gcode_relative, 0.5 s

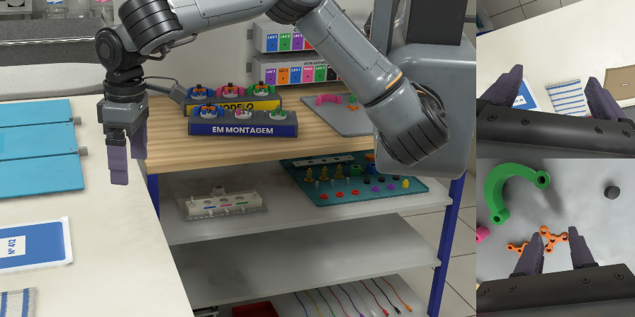R 43 -829 50, 0 0 -100, -100 -2 0, 39. L 528 414 305, 0 0 -100, 0 100 0, 94. Base. Camera 190 1344 770, 14 -90 -42, -99 -17 2

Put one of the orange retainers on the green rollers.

T1 G91 G1 X80.2 Y73.6 Z34.5 A0.2 B0.0 C-5.9 S34.9
